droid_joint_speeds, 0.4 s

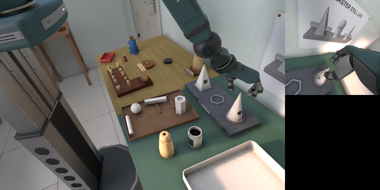R joints 12 80 71 -10 23, 729 -109 162, 13 22 -97, 87 -50 1, 40, tips 15 19 125, 21 74 125, 4 74 126. Torso joints 941. Camera 434 -569 602, -8 76 -65, 98 -4 -17

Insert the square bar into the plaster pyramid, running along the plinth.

[0.00, -0.02, 0.02, 0.00, 0.00, 0.53, -0.001, -0.015, 0.002, -0.002, 0.025, 0.005, 0.000, -0.025, -0.013, 0.000]
